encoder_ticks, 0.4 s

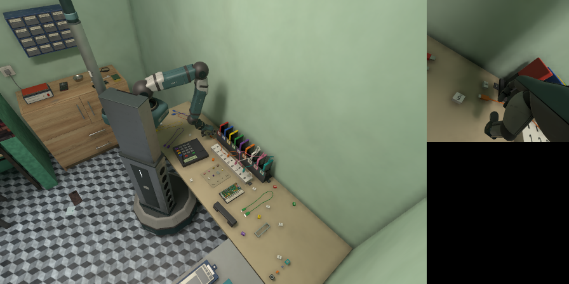R joints 51 72 125 -53 0, 314 -289 42, 0 0 -100, 63 -78 0, 15, tips 18 25 106, 17 68 108, 6 43 74. Torso joints 806. Base. Camera -797 -754 1249, 64 24 -73, 37 -93 1
2628,2863,3466,1441,2047,15,18,25,106,17,68,108,6,43,74,806,0,0,2048

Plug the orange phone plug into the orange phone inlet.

2617,2879,3435,1456,2046,16,17,24,106,16,69,108,6,43,74,806,0,0,2048
